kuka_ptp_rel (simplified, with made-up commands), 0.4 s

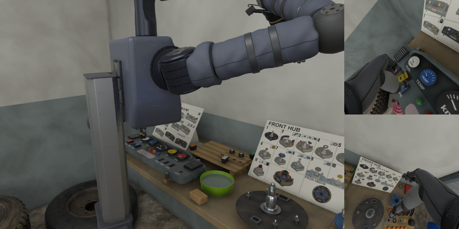R joints 109 47 -74 115 80 -97 66, 490 -166 1438, 0 0 -100, 100 0 0, 96, tips 15 -12 123, 21 106 124, 4 106 125, -13 107 122, -28 104 102. L joints -35 16 40 117 -2 -81 70, 185 575 984, 0 0 -100, 7 -100 0, 9, tips 15 -30 124, 15 -63 125, 7 -45 62, -10 -43 56, -22 -42 51. Torso joints 933. Base. Camera -215 -793 1492, 39 88 -27, 91 -41 -3

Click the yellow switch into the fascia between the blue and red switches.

R: PTP_REL {A1 -0.13, A2 0.09, A3 -0.06, A4 0.11, A5 -0.10, A6 0.11, A7 0.02}
L: PTP_REL {A1 -0.30, A2 -1.85, A3 4.20, A4 -6.81, A5 -0.51, A6 3.26, A7 3.29}
L: GRIP(0.0)
SET_torso({t1 1.1})
